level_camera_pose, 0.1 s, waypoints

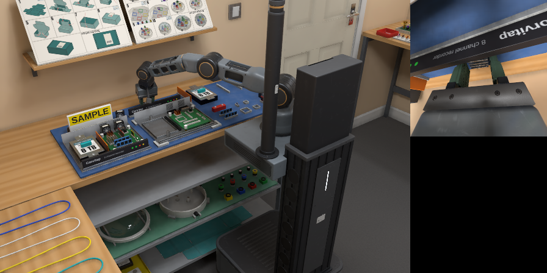R -311 903 1822, -11 96 26, -92 0 -40, 43. Base. Camera 1810, -1 52 85, 100 2 0
R422726705489596526408500460043 B500500500

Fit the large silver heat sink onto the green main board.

R422728705489596526408500461043 B500500499
